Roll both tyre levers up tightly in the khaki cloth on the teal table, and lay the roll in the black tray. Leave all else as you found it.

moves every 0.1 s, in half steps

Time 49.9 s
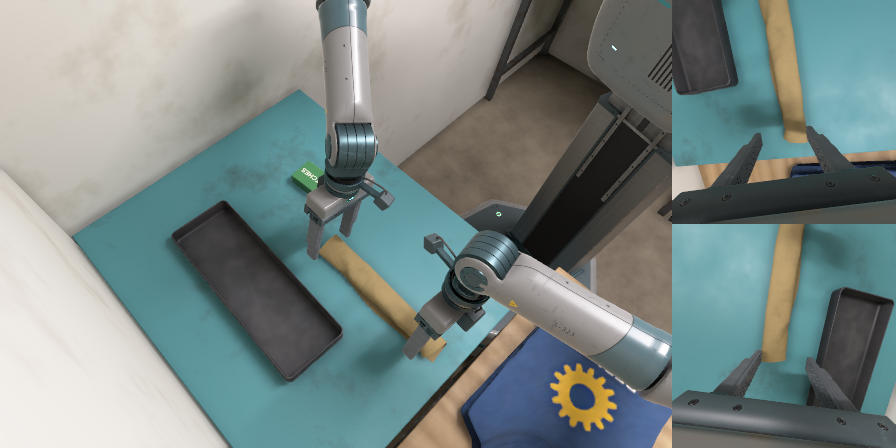C559 R497711366489599489428484432080e510605450 L542711316487599492575515565080e624635277

R510514533526502473500 L536514504521494469500
R506508523517502483500 L525508504514496480500
R505504515509502490500 L514502503507498489500
R503500508505500496497 L508500504502498495497
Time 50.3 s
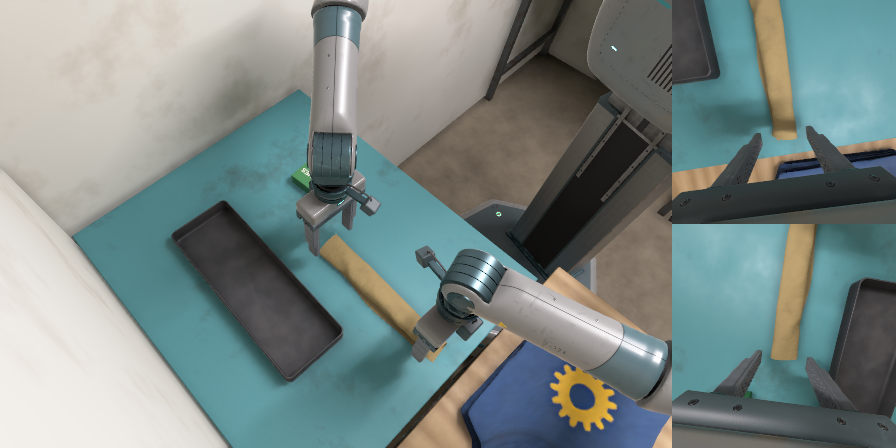C559 R498713369500600499426499432080e511608446 L546713316499600500574501567080e622636278

R501500504502500499500
L503498501500500500500
hold
R503498501
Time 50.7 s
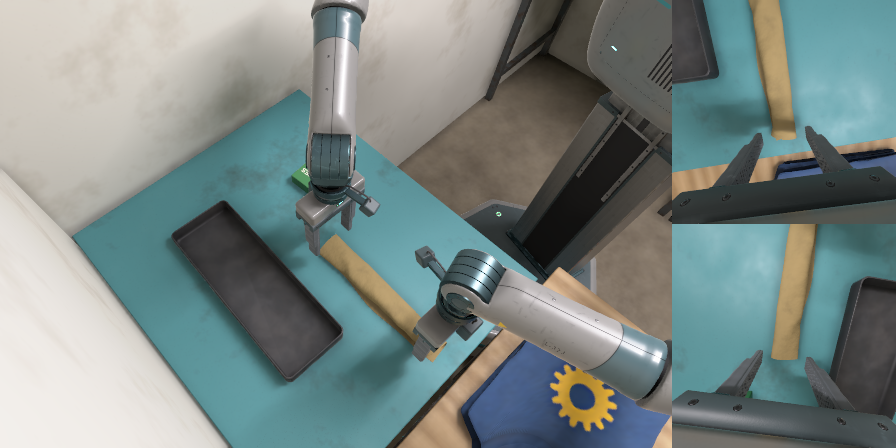C559 R498713369500600500426500432077e511609446 L547713316500600500574500567077e622636278

hold
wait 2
R504508499 L504508499
R506518493 L505520496500500500497
R506534493500502500500 L507536495
